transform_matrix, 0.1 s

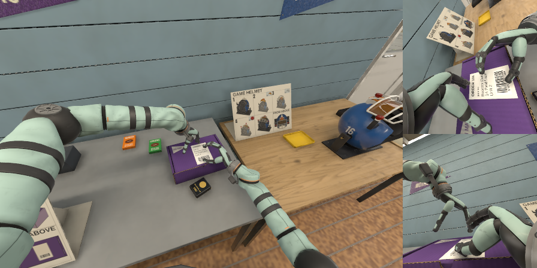R 554 70 114, 8 97 -24, 78 8 62, 44, tips 13 11 104, 18 67 105, 4 67 105. L 577 137 123, -16 8 -98, -88 43 18, 81, tips 13 10 103, 18 -88 105, 3 -89 105. Base. Head 9 35. Camera 146 15 598, 73 13 -67, 16 -99 -2
right matrix: -0.615 0.784 0.084 0.554 0.238 0.083 0.968 0.070 0.752 0.616 -0.237 0.114; gripper: 0.044; thumb: 0.013 0.011 0.104; index: 0.018 0.067 0.105; middle: 0.004 0.067 0.105
left matrix: -0.439 -0.884 -0.160 0.577 -0.898 0.432 0.082 0.137 -0.003 0.179 -0.984 0.123; gripper: 0.081; thumb: 0.013 0.010 0.103; index: 0.018 -0.088 0.105; middle: 0.003 -0.089 0.105
base: 0.000 0.000 0.000
head: 0.158 0.611

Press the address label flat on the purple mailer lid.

right matrix: -0.615 0.784 0.084 0.554 0.238 0.083 0.968 0.070 0.751 0.615 -0.238 0.114
left matrix: -0.439 -0.884 -0.160 0.578 -0.898 0.432 0.082 0.137 -0.003 0.179 -0.984 0.123; thumb: 0.012 0.011 0.103; index: 0.018 -0.089 0.104
